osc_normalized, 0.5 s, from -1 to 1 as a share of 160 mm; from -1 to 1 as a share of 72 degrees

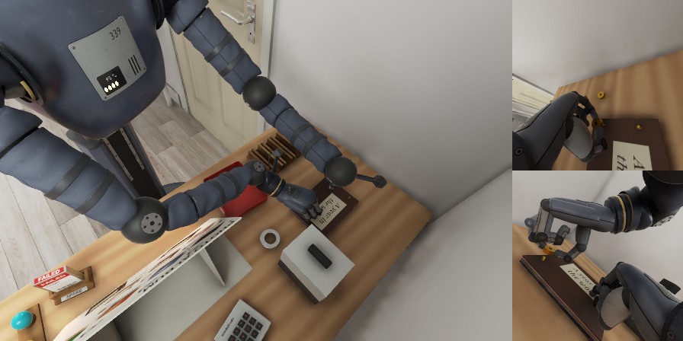R 575 120 22, 52 6 -85, 85 5 53, 0, tips 21 44 80, 21 49 125, 6 44 75, -10 40 66, -22 39 60. L 583 248 30, 0 0 -100, 22 -97 0, 8, tips 17 -31 106, 18 -63 108, 6 -44 65, -10 -42 57, -22 -41 52. Base. Camera 575 -278 743, -25 51 -82, 87 49 3

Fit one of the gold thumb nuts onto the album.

[0.000, 0.000, 0.000, 0.000, 0.000, 0.000, 1.00, 0.000, 0.000, 0.000, 0.006, -0.006, -0.004, 0.000, 0.000, 0.000, 0.000, 0.000, 0.000, 0.000, 0.000, 0.000, 0.002, 0.001, -0.088, 0.000, 0.000, 0.000, 1.00, 0.000, 0.000, 0.000, 0.000, 0.000, 0.000, 0.000, 0.000, 0.000, 0.000, 0.000, 0.000, 0.000, 0.000, 0.000, 0.000, 0.000, 0.001]
